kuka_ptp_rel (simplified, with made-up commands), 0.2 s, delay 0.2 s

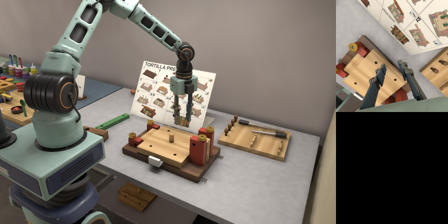R joints -15 46 -47 103 42 51 68, 498 -164 961, 0 0 -100, 87 -49 0, 43. Torso joints 432. Base. Camera -392 -634 1500, 76 46 -45, 52 -85 0

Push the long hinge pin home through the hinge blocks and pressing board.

PTP_REL {A1 -0.08, A2 -0.13, A3 -0.05, A4 0.16, A5 -0.01, A6 -0.08, A7 -0.03}
SET_base({forward -2.8, left -15.1, turn_left 0.86})
